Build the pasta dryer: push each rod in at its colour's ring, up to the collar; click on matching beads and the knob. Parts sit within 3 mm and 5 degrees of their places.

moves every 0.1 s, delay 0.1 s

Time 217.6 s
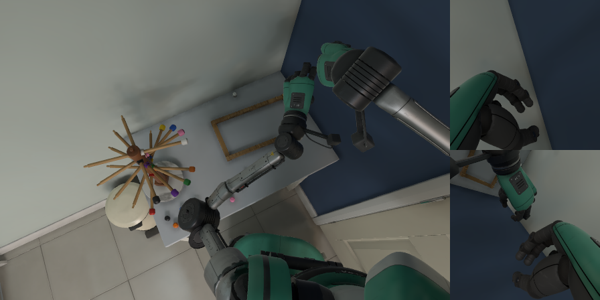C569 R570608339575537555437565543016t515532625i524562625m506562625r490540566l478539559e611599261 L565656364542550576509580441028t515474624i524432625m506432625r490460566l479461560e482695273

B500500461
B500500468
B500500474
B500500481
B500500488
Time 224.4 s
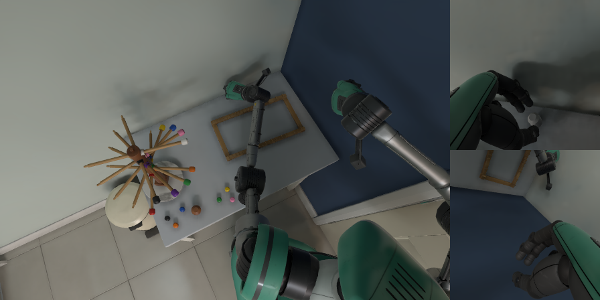C569 R587642339580540545440562550016t515532625i524562625m506562625r490540566l478539559e625636263 L513760417500596527588513455027t515474624i524432625m506432625r490460566l479461560e522725308

hold
hold
Lt500501500
Lt500498500i500503500m500503500
Lt500495500i500505500m500505500
Li500505500m500505500
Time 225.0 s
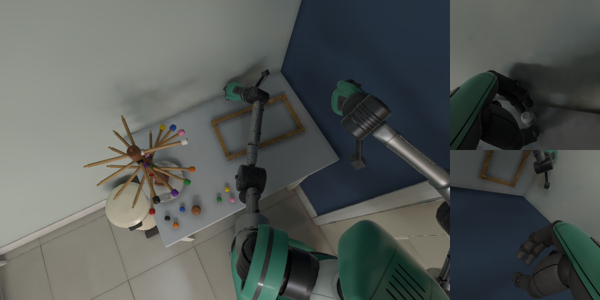C569 R587642339580540545440562551016t515532625i524562625m506562625r490540566l478539559e625636263 L513763418500596528588513455026t515474624i524433625m506433625r490460566l479461560e523724308

Lt499496500i500505500m500505500
Lt499500500i500501500m500501500
Lt500489497i499505498m500505498r500500499l500499499
Lt502478492i498510496m500510495r500500497l500500497
L500500500t503473489i498513495m500513493
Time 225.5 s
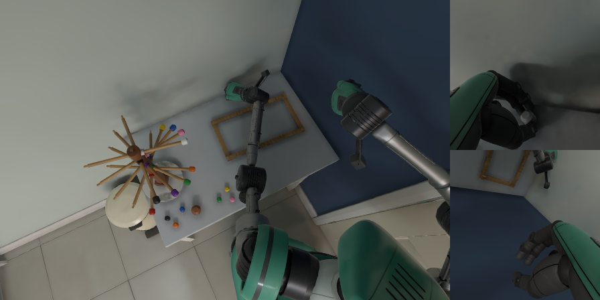C569 R587642339580540545440562550016t515532625i524562625m506562625r490540566l478539559e625636263 L513763418500596527588513455013t515467624i523440625m506439625r490460565l479461559e523724308

Lt502476490r500500497l501500497
Lm499513494r500500497
Lt502477491l501499498
Lt502478492i498510497m499512495r500500497l500500498
Lt502480492l500500498
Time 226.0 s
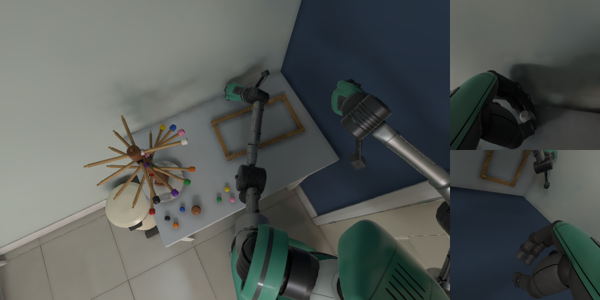C569 R587642339580540545440562550016t515532625i524562625m506562625r490540566l478539559e625636263 L513763418500596528588513455010t516465623i523441624m506439624r490460561l479460555e523724308

Lt501481493i499509497m500511496r500499497l500500498
L500499500t501484494i499508497m500509496l500499498
Lt501486495i499507497r500499498
Lt500488496i499506498m500507497r500499498l500499499
L500496500t500489496i499505498l500499499
